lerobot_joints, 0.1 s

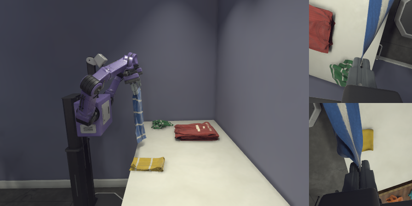R joints 155 39 75 103 -3 -131 17, 380 -148 1245, 23 -9 -97, 97 3 23, 6. L joints 157 34 74 97 0 -126 16, 378 113 1268, 23 0 -97, -97 -2 -23, 2. Torso joints 702. Base. Camera 559 -1463 1456, -4 98 -21, 100 4 -3
{"right_j1.pos": 154.8, "right_j2.pos": 39.0, "right_j3.pos": 74.6, "right_j4.pos": 102.9, "right_j5.pos": -2.7, "right_j6.pos": -131.3, "right_j7.pos": 17.4, "right_grip.pos": 6, "left_j1.pos": 157.0, "left_j2.pos": 34.3, "left_j3.pos": 73.9, "left_j4.pos": 97.1, "left_j5.pos": -0.3, "left_j6.pos": -126.1, "left_j7.pos": 16.2, "left_grip.pos": 2, "t1.pos": 702.1, "forward.pos": 0.0, "left.pos": 0.0, "turn_left.pos": 0.0}

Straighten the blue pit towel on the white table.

{"right_j1.pos": 159.5, "right_j2.pos": 36.6, "right_j3.pos": 71.4, "right_j4.pos": 104.8, "right_j5.pos": 3.7, "right_j6.pos": -136.1, "right_j7.pos": 20.4, "right_grip.pos": 2, "left_j1.pos": 157.9, "left_j2.pos": 35.8, "left_j3.pos": 75.3, "left_j4.pos": 99.8, "left_j5.pos": 4.1, "left_j6.pos": -128.9, "left_j7.pos": 20.5, "left_grip.pos": 0, "t1.pos": 701.5, "forward.pos": 0.0, "left.pos": 0.0, "turn_left.pos": 0.0}
